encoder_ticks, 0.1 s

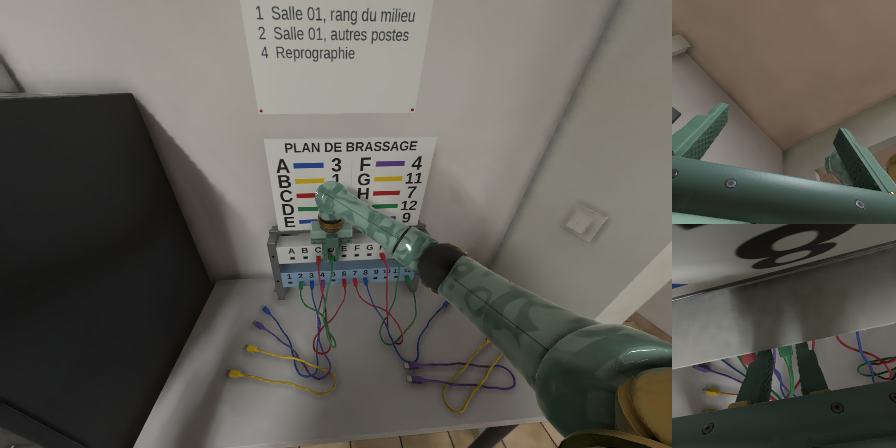R joints 69 24 -49 65 93 -124 91, 605 -246 1026, 11 -4 -99, -36 -93 0, 24. L joints -20 14 24 133 -143 -80 -82, 220 348 1301, 0 -14 99, -90 -44 -6, 110. Torso joints 408. Base. Head -25 32. Camera 125 -38 1467, 77 -36 -53, -42 -91 0
2827,2321,1489,2785,3109,641,3079,24,1826,2202,2326,3563,424,1141,1119,110,408,0,0,2048,1763,2411

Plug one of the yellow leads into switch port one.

2849,2328,1472,2848,3185,570,3179,24,1826,2203,2326,3562,424,1141,1119,110,408,0,0,2048,1764,2412
